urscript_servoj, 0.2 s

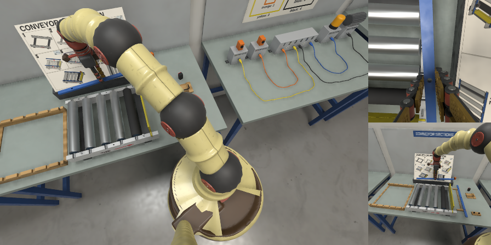R joints -8 44 12 61 0 63 115, 781 111 180, 0 -1 -100, 96 -27 0, 19. Torso joints 280. Base. Camera 31 154 901, 34 -28 -90, -62 -78 1
servoj([-0.1479, 0.7636, 0.2147, 1.0638, -0.0051, 1.0929, 1.9995])
rq_move(217)
set_torso([0.280])
set_base([0.000, 0.000, 0.0000])

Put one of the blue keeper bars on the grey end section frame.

servoj([-0.1565, 0.8178, 0.2057, 1.0159, 0.0015, 1.0921, 2.0827])
rq_move(236)
set_base([0.000, 0.000, -0.0002])
